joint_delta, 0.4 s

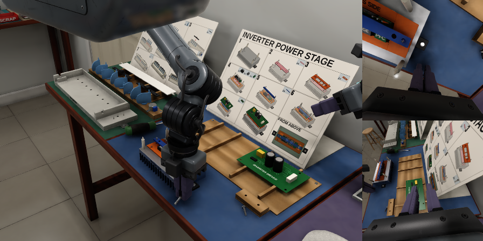R joints 59 59 -91 98 -30 18 -136, 462 -166 207, 12 76 -64, 99 -16 0, 22. L joints 50 7 -117 98 -63 -43 6, 172 5 29, 0 -1 -100, 11 -99 1, 8. Torso joints 593. Base. Camera -281 -431 601, 62 60 -51, 70 -72 -1

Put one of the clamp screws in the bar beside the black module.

R500499500501500499501500 L581508513633418531610492 B500500500
